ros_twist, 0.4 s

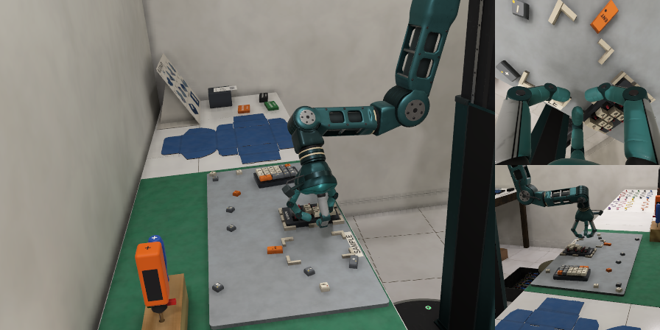R 422 59 57, -1 -1 -100, -5 -100 1, 26, tips 0 -21 136, 18 11 136, -19 11 137. Base. Camera 787 1029 663, -19 -90 -39, -96 25 -9

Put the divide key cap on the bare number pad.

twist: {linear: {x: 0.118, y: 0.206, z: 0.004}, angular: {x: 0.01, y: -0.02, z: 0.35}}
gripper: {position: 0.026}
thumb: {thumb_x: 0.000, thumb_y: 0.000, thumb_z: 0.000}
index: {index_x: 0.000, index_y: 0.000, index_z: 0.000}
middle: {middle_x: 0.000, middle_y: 0.000, middle_z: 0.000}
cmd_vel: {linear: {x: 0.000, y: 0.000}, angular: {z: 0.000}}
